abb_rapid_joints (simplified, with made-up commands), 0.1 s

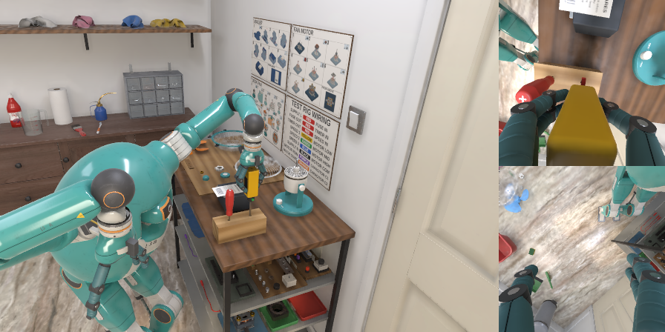R joints 45 111 12 112 127 -115 -49, 323 -380 276, -12 0 -99, 0 100 0, 126, tips 0 -75 146, 12 74 147, -12 74 147. L joints 147 92 -102 126 -62 87 110, 382 245 196, 0 -1 -100, 65 76 -1, 36, tips 0 27 145, 12 -26 146, -12 -27 147. Torso joints 401. Base. Camera 749 -791 821, -31 84 -44, 93 36 3
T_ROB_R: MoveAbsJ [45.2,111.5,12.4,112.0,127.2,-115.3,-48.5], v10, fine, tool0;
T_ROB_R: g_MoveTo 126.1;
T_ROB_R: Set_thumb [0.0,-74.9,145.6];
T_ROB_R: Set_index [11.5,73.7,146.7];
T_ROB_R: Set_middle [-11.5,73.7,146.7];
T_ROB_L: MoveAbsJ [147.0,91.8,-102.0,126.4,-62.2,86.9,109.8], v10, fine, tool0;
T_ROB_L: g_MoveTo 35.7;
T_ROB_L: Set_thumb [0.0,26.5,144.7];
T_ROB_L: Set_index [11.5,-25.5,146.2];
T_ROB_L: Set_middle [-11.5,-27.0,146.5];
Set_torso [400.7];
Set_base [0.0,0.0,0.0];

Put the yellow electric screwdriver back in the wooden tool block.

T_ROB_R: MoveAbsJ [45.4,111.3,12.5,112.0,127.2,-115.5,-48.4], v10, fine, tool0;
T_ROB_R: Set_index [11.5,73.6,146.8];
T_ROB_R: Set_middle [-11.5,73.6,146.8];
T_ROB_L: MoveAbsJ [144.8,91.9,-103.9,128.7,-65.3,83.2,110.5], v200, fine, tool0;
T_ROB_L: g_MoveTo 21.0;
T_ROB_L: Set_thumb [0.0,-1.6,133.3];
T_ROB_L: Set_index [11.5,-2.1,138.2];
T_ROB_L: Set_middle [-11.5,-3.5,139.1];
Set_base [0.1,0.0,0.0];
